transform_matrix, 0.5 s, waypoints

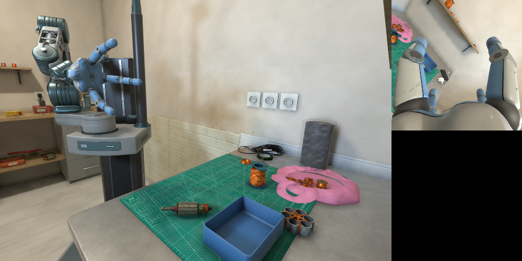R 370 206 371, 53 84 -7, 84 -53 8, 160, tips 0 -93 158, 93 0 158, 0 93 158, -93 0 158. Camera 920 447 356, -97 0 -23, -1 100 2
matrix: -0.032 0.845 0.534 0.370 0.102 -0.529 0.843 0.206 0.994 0.081 -0.070 0.371; gripper: 0.160; thumb: 0.000 -0.093 0.158; index: 0.093 0.000 0.158; middle: 0.000 0.093 0.158; ring: -0.093 0.000 0.158

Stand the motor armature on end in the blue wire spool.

matrix: 0.024 0.840 0.542 0.373 0.178 -0.537 0.824 0.224 0.984 0.077 -0.162 0.354; gripper: 0.140; thumb: 0.000 -0.078 0.157; index: 0.079 0.000 0.157; middle: 0.000 0.079 0.157; ring: -0.079 0.000 0.157
